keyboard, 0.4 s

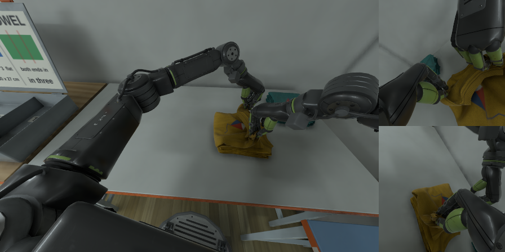R 221 330 276, 1 100 -1, -53 1 85, 1, tips 13 35 124, 22 50 126, 3 52 126, -12 48 122, -27 49 109. L 241 324 411, 12 99 -2, -98 12 13, 0, tips 15 -40 125, 22 -51 126, 4 -50 125, -13 -47 122, -28 -49 109. Base. Camera 461, 0 73 68, 100 0 0

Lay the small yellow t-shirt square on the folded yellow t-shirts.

R> d8 f6 s1 e1 x1 L> d7 f6 s2
